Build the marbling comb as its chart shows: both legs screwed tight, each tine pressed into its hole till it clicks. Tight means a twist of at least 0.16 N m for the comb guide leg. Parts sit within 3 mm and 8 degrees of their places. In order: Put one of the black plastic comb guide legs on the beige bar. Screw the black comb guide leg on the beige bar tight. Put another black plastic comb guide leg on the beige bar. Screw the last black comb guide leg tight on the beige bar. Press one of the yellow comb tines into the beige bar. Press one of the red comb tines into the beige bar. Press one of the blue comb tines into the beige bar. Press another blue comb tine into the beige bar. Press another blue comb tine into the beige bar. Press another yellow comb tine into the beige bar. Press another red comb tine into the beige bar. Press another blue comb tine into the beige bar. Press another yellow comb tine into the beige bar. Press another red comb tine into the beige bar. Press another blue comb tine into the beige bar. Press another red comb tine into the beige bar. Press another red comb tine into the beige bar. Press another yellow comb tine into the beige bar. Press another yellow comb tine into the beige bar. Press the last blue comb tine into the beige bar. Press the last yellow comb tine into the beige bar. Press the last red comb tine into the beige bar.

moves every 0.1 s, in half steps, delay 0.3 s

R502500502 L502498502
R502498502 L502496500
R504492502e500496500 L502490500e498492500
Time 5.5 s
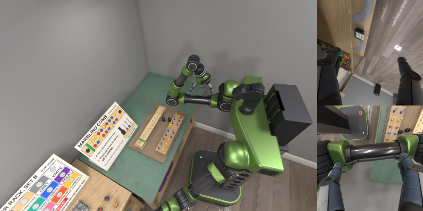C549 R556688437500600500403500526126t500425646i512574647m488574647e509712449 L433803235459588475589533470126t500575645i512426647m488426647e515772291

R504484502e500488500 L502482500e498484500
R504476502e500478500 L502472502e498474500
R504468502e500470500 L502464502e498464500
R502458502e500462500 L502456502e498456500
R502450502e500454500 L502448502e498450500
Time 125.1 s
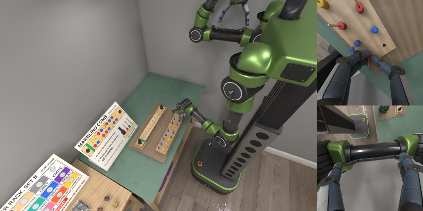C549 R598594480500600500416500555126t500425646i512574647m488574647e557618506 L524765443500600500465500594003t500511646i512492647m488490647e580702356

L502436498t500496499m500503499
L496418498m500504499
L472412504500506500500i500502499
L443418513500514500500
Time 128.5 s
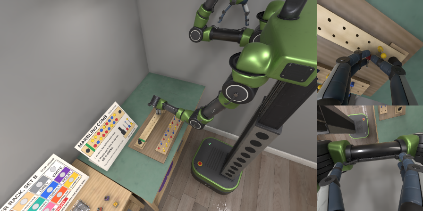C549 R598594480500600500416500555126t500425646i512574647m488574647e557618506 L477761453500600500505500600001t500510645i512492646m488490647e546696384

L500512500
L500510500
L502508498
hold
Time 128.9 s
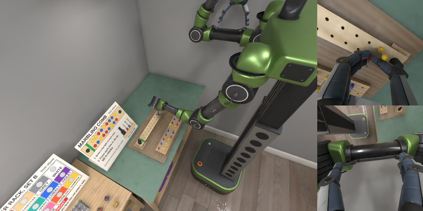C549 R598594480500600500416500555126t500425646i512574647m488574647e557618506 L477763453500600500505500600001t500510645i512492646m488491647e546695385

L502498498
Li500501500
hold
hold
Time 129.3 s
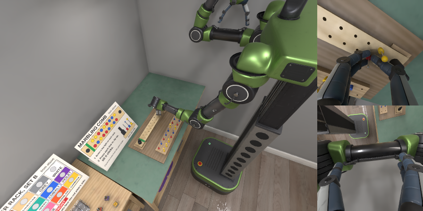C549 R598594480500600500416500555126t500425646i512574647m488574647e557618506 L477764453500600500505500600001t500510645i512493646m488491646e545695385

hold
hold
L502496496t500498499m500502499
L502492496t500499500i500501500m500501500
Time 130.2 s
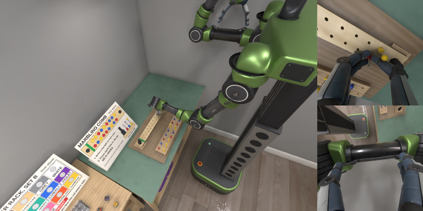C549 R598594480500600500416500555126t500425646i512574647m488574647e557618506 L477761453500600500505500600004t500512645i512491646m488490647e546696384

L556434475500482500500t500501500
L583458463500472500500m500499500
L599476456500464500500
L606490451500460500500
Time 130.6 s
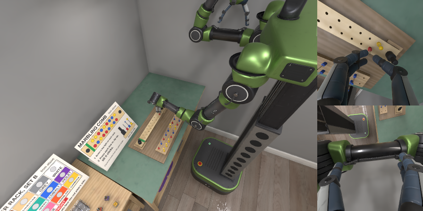C549 R598594480500600500416500555126t500425646i512574647m488574647e557618506 L479751452500600500503500600010t500514645i512487646m488487647e547696383

L606498451500458500500
L599506456500462500500
L587514461500468500500
L566524471500476500500
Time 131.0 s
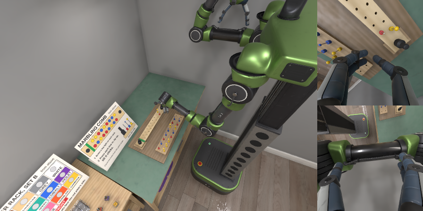C549 R598594480500600500416500555126t500425646i512574647m488574647e557618506 L496747444500600500481500598011t500515645i512487646m488486647e565702371

L546528478500484500500
L525524488500490500500
hold
hold
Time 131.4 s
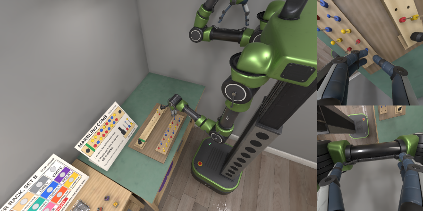C549 R598594480500600500416500555126t500425646i512574647m488574647e557618506 L508750439499600500466500594011t500515646i512487646m488486647e576703362

hold
hold
L504516500t500502500i500498500m500498500
L504534500
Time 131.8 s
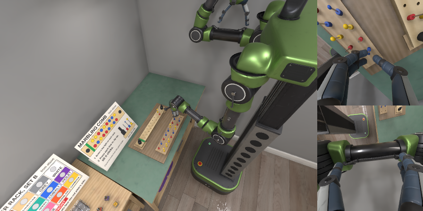C549 R598594480500600500416500555126t500425646i512574647m488574647e557618506 L509752439500600500464499593011t500515646i512487646m488486647e577703361

L504554500500500498500m500499500
L502564500
L502558498
L502546498
L502528498
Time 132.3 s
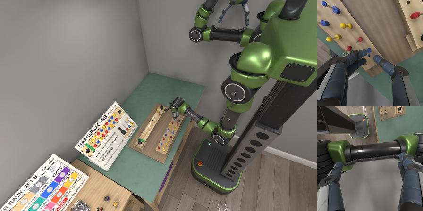C549 R598594480500600500416500555126t500425646i512574647m488574647e557618506 L509757439500600500464500593014t500516646i512485646m488485647e577703361

hold
hold
hold
hold
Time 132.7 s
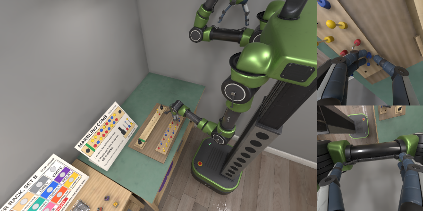C549 R598594480500600500416500555126t500425646i512574647m488574647e557618506 L509765439500600500464500593015t500517646i512485646m488485647e577703361

Lt500495500i500505500m500505500
hold
Lt500495500m500506500
Lt500495500i500505500m500506500
Lt500495500i500505500m500506500
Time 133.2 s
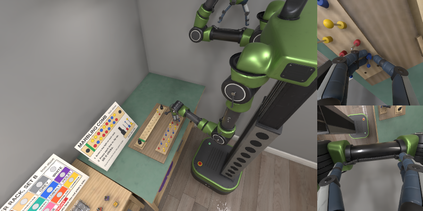C549 R598594480500600500416500555126t500425646i512574647m488574647e557618506 L509765439500600500464500593008t500513646i512488647m488488647e577703361

Lt500499500i500501500m500501500
Lt500496497i500502498m500503498
Lt500495497i500503498
L500490500t500494498i500505498m500504498
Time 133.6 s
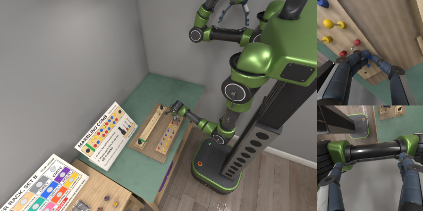C549 R598594480500600500416500555126t500425646i512574647m488574647e557618506 L509765439500600500464500593002t500511646i512490647m488492648e577703361

L500472500
L500444500
L502418498
L482408505500502500500
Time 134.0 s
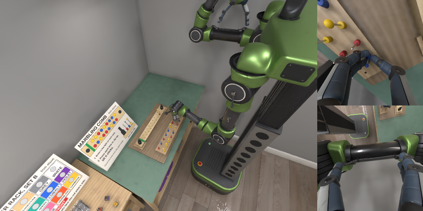C549 R598594480500600500416500555126t500425646i512574647m488574647e557618506 L509764439500600500464500593001t500509645i512490647m488492647e577703361

L449412516500506500500
L412434529500510500500
L385460539500512500500
L371482544498514500500
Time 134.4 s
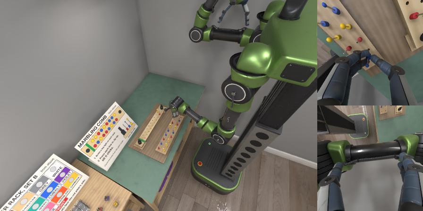C549 R598594480500600500416500555126t500425646i512574647m488574647e557618506 L507751440500600500465500594001t500509646i512490647m488492647e575703363

L365492547500514500500
L367504545500514502500
L375518542500512502500
L400540532500510502500
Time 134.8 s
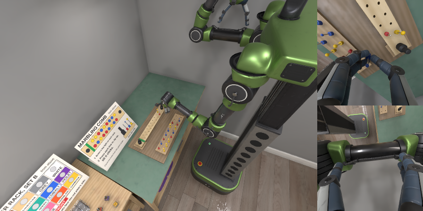C549 R597594480500600500416500555126t500425646i512574647m488574647e557618506 L488747447501600500472500596001t500509646i512490647m488492647e559701375

L437560521
L473566508
L494558502
L502542498
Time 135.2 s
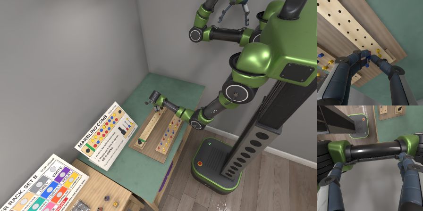C549 R598594480500600500416500555126t500425646i512574647m488574647e557618506 L470752453500600500478501597001t500509646i512490647m488492647e544695385

hold
hold
hold
hold
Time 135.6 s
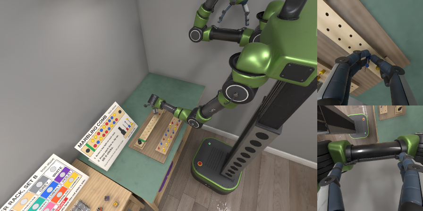C549 R598594480500600500416500555126t500425646i512574647m488574647e557618506 L469760453500600500478500598001t500509646i512490647m488492647e543694386

hold
hold
hold
L502500498
L502502498
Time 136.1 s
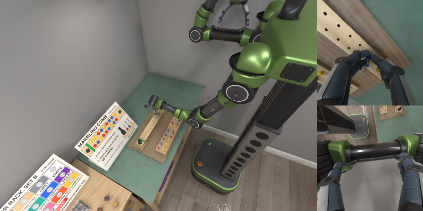C549 R598594480500600500416500555126t500425646i512574647m488574647e557618506 L469760453500600500478500598001t500509646i512490647m488492647e543694386

L502504498
L502504498
L502504498
L502504500
L502506500
L500508500
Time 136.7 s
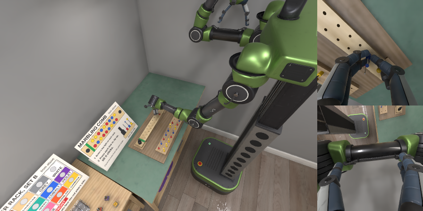C549 R598594480500600500416500555126t500425646i512574647m488574647e557618506 L469761453500600500478500598001t500509646i512490647m488492647e543694385

L500510498
L500512498
L502512498
L502510500
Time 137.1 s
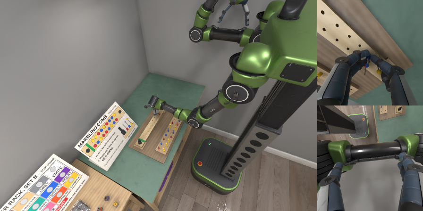C549 R598594480500600500416500555126t500425646i512574647m488574647e557618506 L469762453500600500478500598001t500509646i512490647m488492647e543694386

L502508500
hold
L502498498
hold
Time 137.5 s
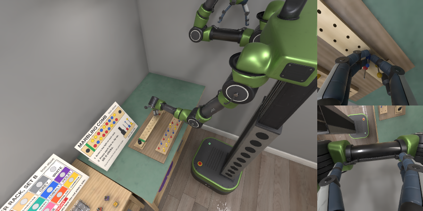C549 R598594480500600500416500555126t500425646i512574647m488574647e557618506 L469764453500600500478500598001t500509645i512490647m488492646e543694386

hold
hold
hold
hold
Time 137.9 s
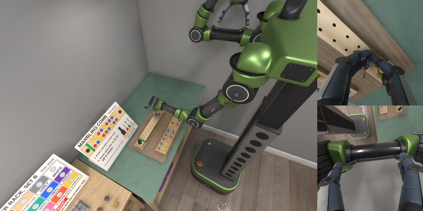C549 R598594480500600500416500555126t500425646i512574647m488574647e557618506 L469764453500600500478500598001t500509646i512490646m488492646e543694386

Lt500496498m500502499
L500492498t500498499i500502499m500501500
L500474498t500501500i500499500m500499500
L502452498t500502500i500498500m500498500
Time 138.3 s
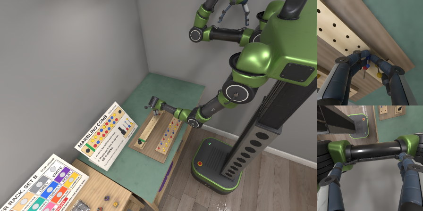C549 R598594480500600500416500555126t500425646i512574647m488574647e557618506 L469764453500600500478500598001t500509646i512490646m488492646e543694386

L504424498t500503500i500497500m500497500
L513410493t500505500i500496500m500495500
L545420482500496500500
L580442470500494500500m500497500
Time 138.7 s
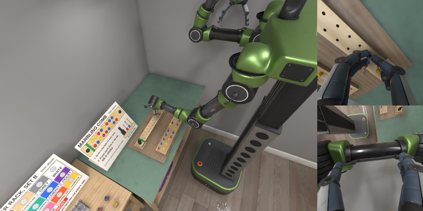C549 R598594480500600500416500555126t500425646i512574647m488574647e557618506 L469758453500600500478500598005t500511646i512489647m488491647e544695385

L609468459500492498500
L623484454500490498500
L627494452500490498500
L627498452500488500500
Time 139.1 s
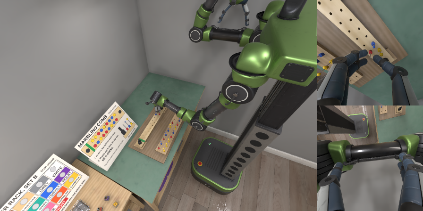C549 R598594480500600500416500555126t500425646i512574647m488574647e557618506 L478748449499600500476499597012t500515646i512486647m488487647e552699380

L627500452500490500500
L625500452500490500500
L617504455500490498500
L605510460500492498500
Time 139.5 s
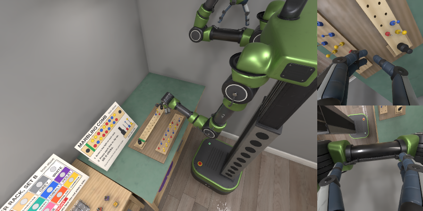C549 R598594480500600500416500555126t500425646i512574647m488574647e557618506 L496747443499600500470499596012t500515646i512486647m488486647e565702371

L580522468
L556530477500496500500
L531526487
hold
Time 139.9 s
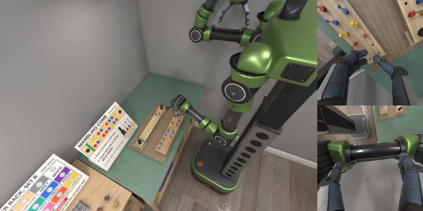C549 R598594480500600500416500555126t500425646i512574647m488574647e557618506 L515748435500600500466500594012t500515646i512486647m488486647e581702356

hold
hold
hold
L502516498t500501500i500499500m500498500
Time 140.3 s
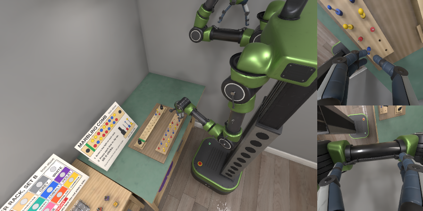C549 R598594480500600500416500555126t500425646i512574647m488574647e557618506 L519752434500600501464499593012t500515646i512486647m488486647e584702353

L502534500
L502556500
L502564500
L502560498500500500500
L502546498
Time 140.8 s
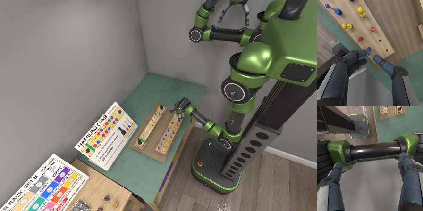C549 R598594480500600500416500555126t500425646i512574647m488574647e557618506 L519755434500600500464500593014t500516646i512485647m488485647e584702353

L502528498500500500500
hold
hold
L502500500
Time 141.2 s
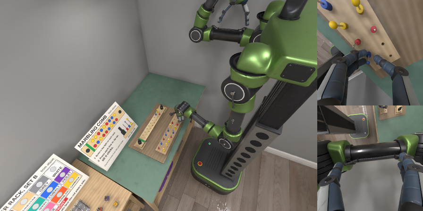C549 R598594480500600500416500555126t500425646i512574647m488574647e557618506 L519764434500600500464500593014t500516646i512485647m488485647e584702353

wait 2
Lt500495500i500505500m500505500
hold
Lt500494500i500505500m500505500
Lt500494500i500505500m500505500
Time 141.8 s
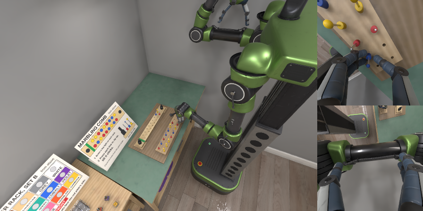C549 R598594480500600500416500555126t500425646i512574647m488574647e557618506 L519765434500600500464500593014t500516646i512485647m488485647e584702353

Lt500494500i500505500m500505500
Lt500498499i500501499m500502499
Lt500495497i500503498m500504498
hold
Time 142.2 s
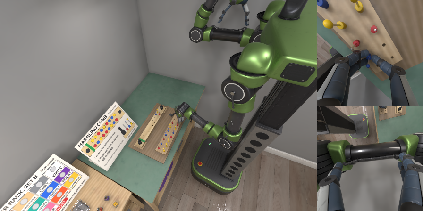C549 R598594480500600500416500555126t500425646i512574647m488574647e557618506 L519765434500600500464500593003t500510646i512490647m488490647e584702353

L502490498t500494498i500505499
L502474498m500504498
L502450498
L502426500
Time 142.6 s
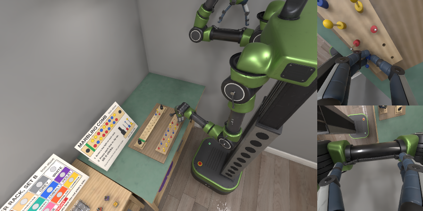C549 R598594480500600500416500555126t500425646i512574647m488574647e557618506 L519765434500600500464500593001t500509645i512490647m488490647e584702353

L486412503500502500500
L461412511500508500500
L427428518500514500500
L400454526500520500500
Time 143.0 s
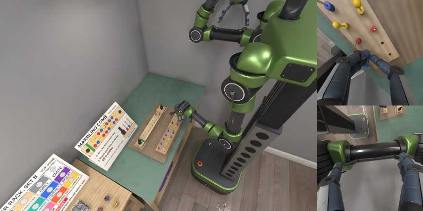C549 R598594480500600500416500555126t500425646i512574647m488574647e557618506 L519757434500600500465500594001t500509646i512491647m488490647e584702353

L382476529498524500500
L374490532498526500500
L372496532500528500500
L372498532500526500500
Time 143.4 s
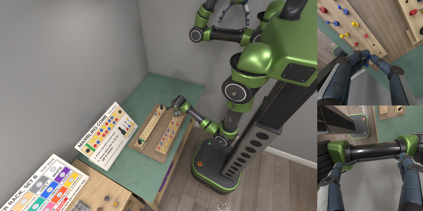C549 R598594480500600500416500555126t500425646i512574647m488574647e557618506 L508747437500600500472500596001t500509646i512491647m488490646e574703363

L378508530500524500500
L388526529500522500500
L414546523502516500500
L447562512
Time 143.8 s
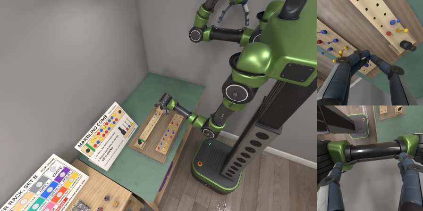C549 R598594480500600500416500555126t500425646i512574647m488574647e557618506 L488746442500600500486500599001t500509646i512491647m488490646e557700376

L476564504
L494554500500502502500
L502536498
hold
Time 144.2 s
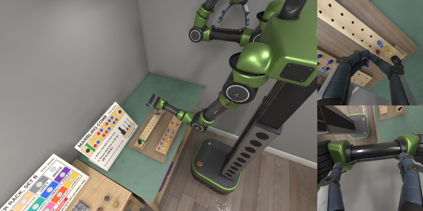C549 R597594480500600500416500555126t500425646i512574647m488574647e557618506 L474754446501600500495500600001t500509646i512491647m488490646e547697381

L502508500
hold
L502500500
hold
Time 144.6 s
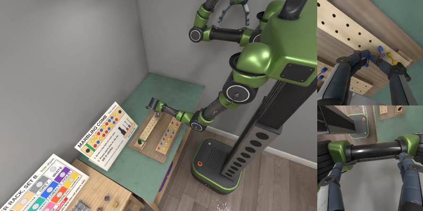C549 R598594480500600500416500555126t500425646i512574647m488574647e557618506 L474760446500600500495500600001t500509646i512491647m488490646e547697381

hold
hold
hold
L500500500
hold
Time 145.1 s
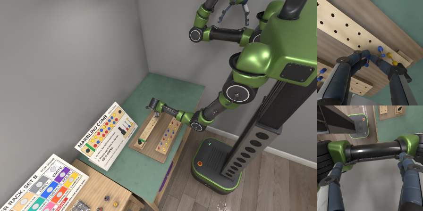C549 R598594480500600500416500555126t500425646i512574647m488574647e557618506 L474760446500600500495500600001t500509646i512491647m488490646e547697381

L500502500
L500504498
L502504498
L502504498
L502504500
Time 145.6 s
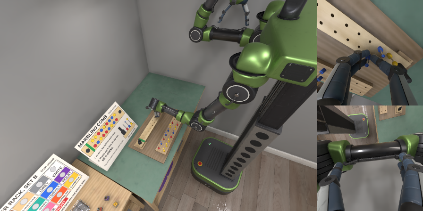C549 R598594480500600500416500555126t500425646i512574647m488574647e557618506 L474761446500600500495500600001t500509646i512491647m488490646e547697381

L502506500
L502510500
L502512498
L502514498
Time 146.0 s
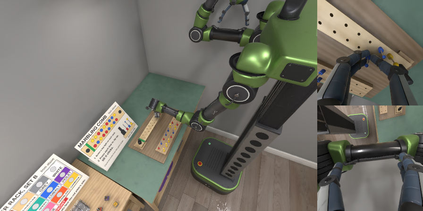C549 R598594480500600500416500555126t500425646i512574647m488574647e557618506 L474762446500600500495500600001t500509646i512491647m488490646e546697381

L502512498
L502510500
L502508498
L502498498
